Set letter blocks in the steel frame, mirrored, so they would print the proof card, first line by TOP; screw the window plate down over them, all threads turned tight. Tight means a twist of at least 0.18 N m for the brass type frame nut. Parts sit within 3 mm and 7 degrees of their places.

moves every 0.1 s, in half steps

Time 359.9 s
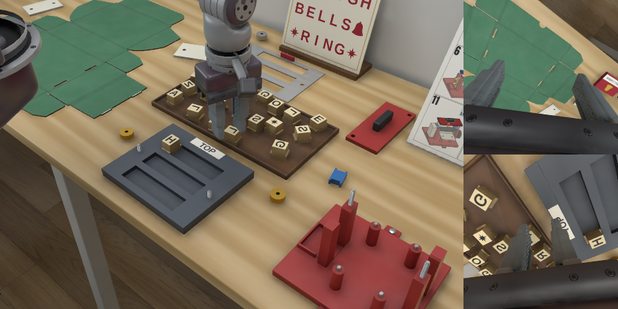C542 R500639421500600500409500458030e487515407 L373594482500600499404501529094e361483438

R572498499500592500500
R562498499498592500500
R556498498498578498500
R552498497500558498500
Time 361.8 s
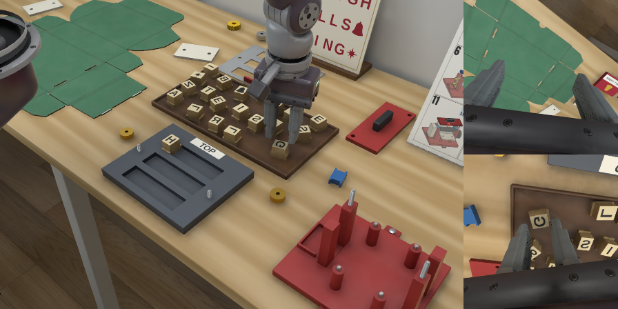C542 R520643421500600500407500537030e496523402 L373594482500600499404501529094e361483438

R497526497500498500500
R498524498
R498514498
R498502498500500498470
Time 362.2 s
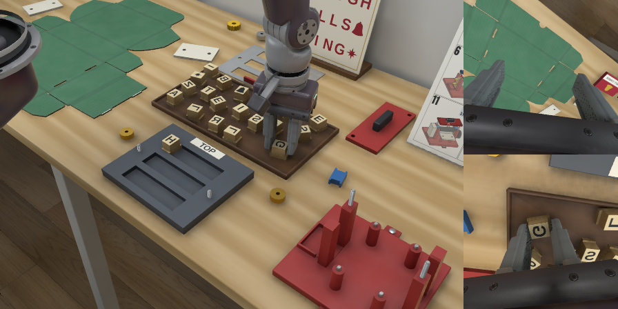C542 R520648421500600500407500536030e497528403 L373594482500600499404501529094e361483438

hold
R496496499500500500500
hold
R500496500
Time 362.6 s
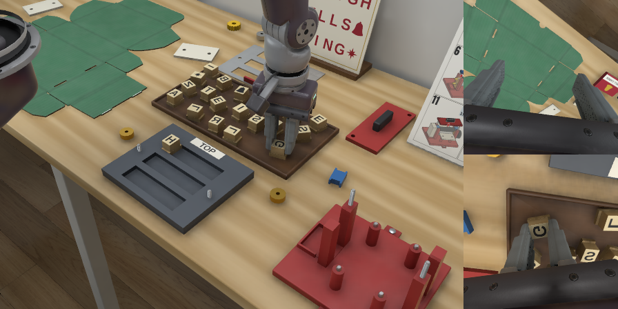C542 R520648421500600500407500536023e497527403 L373594482500600499404501529094e361483438

R500484500
R496468499
R490460498500508500500
R484460497500520500500
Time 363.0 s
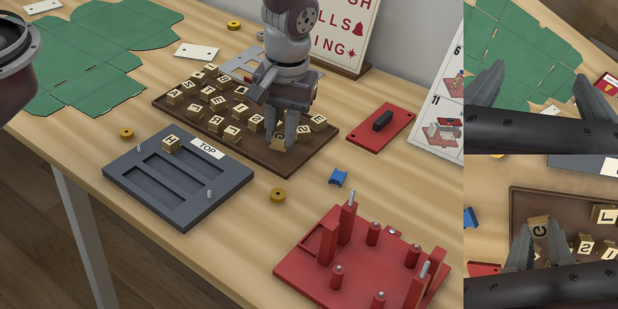C542 R519643421500600500408500538023e496522403 L373594482500600499404500529094e361483438

R476472497500542500500
R470484496500566500500
R470490496500586502500
R470492496500598502500
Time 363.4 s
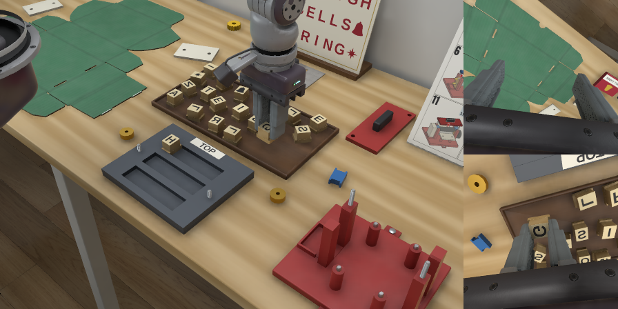C542 R514638420500600500435500576023e493517403 L373594482500600499404501529094e361483438

R470492496500602500500
R468494495500602500500
R470494496500604500500
R468496495498604500500
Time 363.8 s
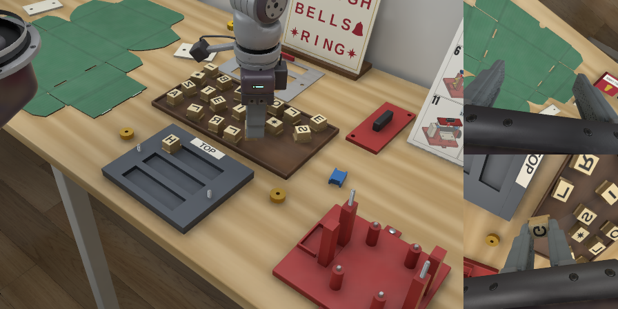C542 R508638419500600500508500600023e490515404 L373594482500600499404501529094e361483438

R464496494498600500500
R460496495500592500500
R446496492500570500500
R432498491502544498500
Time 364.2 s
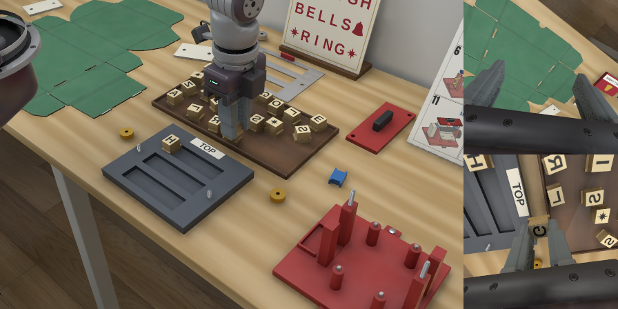C542 R499637418500600500568500573023e486512406 L373594482500600499404500529094e361483438

R418500490508512493500
R410500490513490488500
R426502494512484490500e459502526 Le500504502
R447508497510486494500
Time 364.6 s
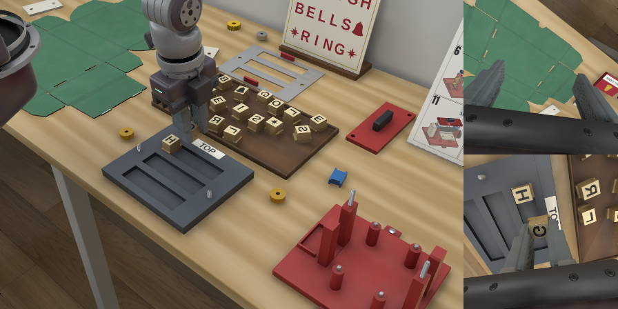C542 R481638417507600507568490573023e477511411 L373594482500600499404501529094e361484438

R474520496505492497500
R493526496502496498500
R500516498
hold
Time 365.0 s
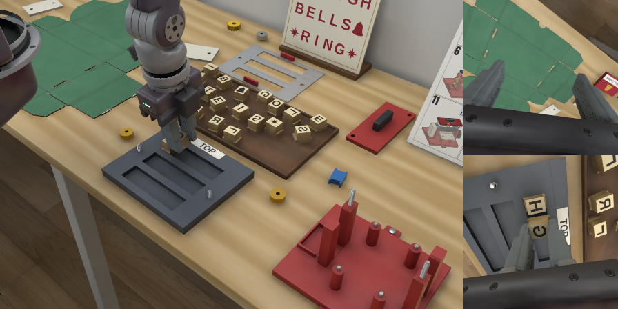C542 R478642417508599510565487575023e476516413 L373594482500600499404501529094e361484438

hold
hold
hold
hold
hold
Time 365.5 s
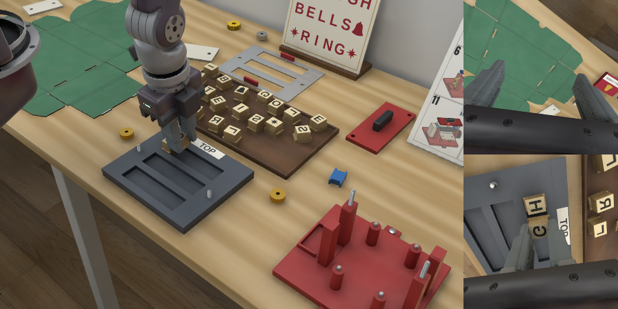C542 R478642416508599510565487575023e476516413 L373594482500600499404501529094e361484438

hold
R498508500500502500500
R496516501
R496514501
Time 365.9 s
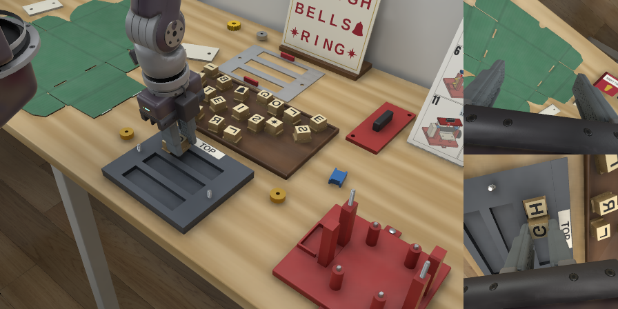C542 R478645417508599510565488575023e476518414 L373594482500600499404501529094e361484438

R498510500
R497506497
R497502497498500502500
R498500498492500507500
